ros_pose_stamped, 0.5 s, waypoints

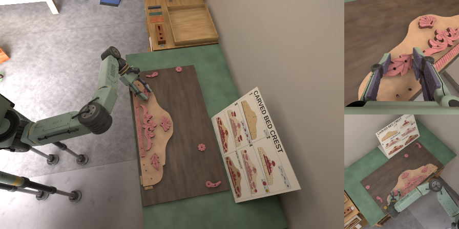R 712 296 66, 64 -40 -65, -41 -90 15, 46. Base. Camera 836 -289 1004, 2 45 -90, 100 2 3
pose: {position: {x: 0.7122, y: 0.2960, z: 0.0659}, orientation: {x: 0.894, y: -0.163, z: 0.388, w: 0.154}}
gripper: {position: 0.0462}
base: {forward: 0.0000, left: 0.0000, turn_left: 0.000}

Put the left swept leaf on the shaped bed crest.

pose: {position: {x: 0.7120, y: 0.2961, z: 0.0533}, orientation: {x: 0.894, y: -0.163, z: 0.388, w: 0.154}}
gripper: {position: 0.0369}
base: {forward: 0.0001, left: 0.0001, turn_left: 0.000}
